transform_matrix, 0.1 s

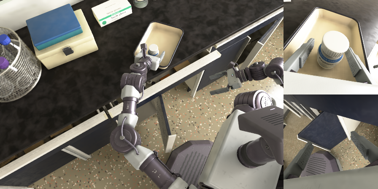R 225 -394 334, 72 41 -56, 32 -91 -26, 104. L 554 -351 484, 13 -88 -45, -99 -15 0, 84. Camera 242 215 1340, 26 -34 -90, -87 -49 -7
right matrix: 0.613 0.325 0.720 0.225 -0.004 -0.910 0.414 -0.394 0.790 -0.257 -0.556 0.334; gripper: 0.104
left matrix: 0.070 -0.989 0.133 0.554 -0.444 -0.150 -0.883 -0.351 0.893 0.002 -0.449 0.484; gripper: 0.084

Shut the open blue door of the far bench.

right matrix: 0.612 0.325 0.721 0.225 -0.003 -0.910 0.414 -0.394 0.791 -0.256 -0.556 0.334
left matrix: 0.071 -0.989 0.133 0.553 -0.445 -0.150 -0.883 -0.345 0.893 0.003 -0.450 0.490; gripper: 0.104
